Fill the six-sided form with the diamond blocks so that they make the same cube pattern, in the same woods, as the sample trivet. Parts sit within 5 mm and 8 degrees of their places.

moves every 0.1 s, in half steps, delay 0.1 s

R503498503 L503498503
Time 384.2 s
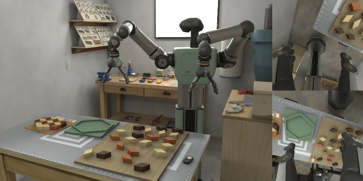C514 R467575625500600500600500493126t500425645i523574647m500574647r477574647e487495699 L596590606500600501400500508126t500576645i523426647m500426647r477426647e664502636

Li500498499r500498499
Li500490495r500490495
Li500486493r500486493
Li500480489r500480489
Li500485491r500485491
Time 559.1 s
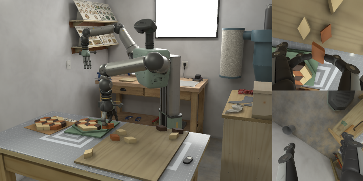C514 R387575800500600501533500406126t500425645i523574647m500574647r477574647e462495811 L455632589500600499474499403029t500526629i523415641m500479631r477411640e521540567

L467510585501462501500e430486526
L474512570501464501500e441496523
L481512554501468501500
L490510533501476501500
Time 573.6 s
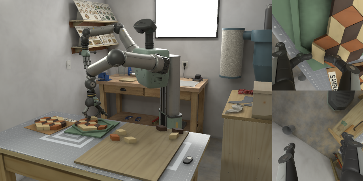C514 R387575800500600500533500406126t500425645i523574647m500574647r477574647e462495811 L424643645501600501422501437029t500526629i523408638m500479631r477409639e472538598

L501508499
L503504500
Le497496506
L504500499
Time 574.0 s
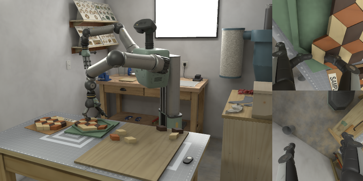C514 R387575800500600500533500406126t500425645i523574647m500574647r477574647e462495811 L424644645501600501422501437029t500526629i523408638m500479631r477409639e472539598

hold
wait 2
Lt500498499m500504498
L501500499t500499500m500502500
L501498499t500501500m500499500
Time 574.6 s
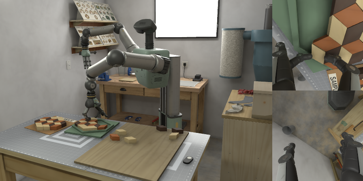C514 R387575800500600500533500406126t500425645i523574647m500574647r477574647e462495811 L424644645500600501422501437029t500526629i523408638m500479631r477409639e472538599

L503494497
L504486496t500502500m500499500
L508478494t500503500i500496497m500495500r500496497
L520470483t500506500i500494496m500492499r500492494
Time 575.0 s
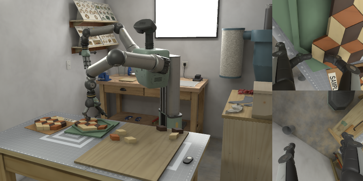C514 R386575800500600500533500406126t500425645i523574647m500574647r477574647e462495811 L424643645501600501422501437031t500527629i523408638m500478631r477409639e472537598

L535466467t500505500i500492493r500492494
L552470447t500503500i500493494r500493494
L566476433t500501500i500493494r500495496
L574484422i500493494r500496497e576490437
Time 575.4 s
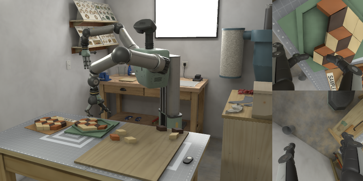C514 R387575801500600500533500406126t500425645i523574647m500574647r477574647e462495811 L432637637500600501422501437043t500531629i523402634m500471630r477401632e480534591

L577488419499500501500i500496496e583492441
L580494419e589500444
L580498419r500498498e593508448
L577502419499498499500
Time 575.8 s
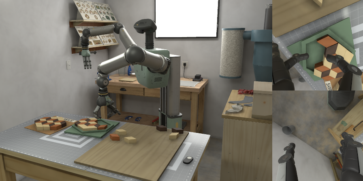C514 R387575800500600500533500406126t500425645i523574647m500574647r477574647e462495811 L449635619499600501422500437044t500531629i523398629m500470630r477399631e499532577

L578506420
L576512423
L570516429
L559518440
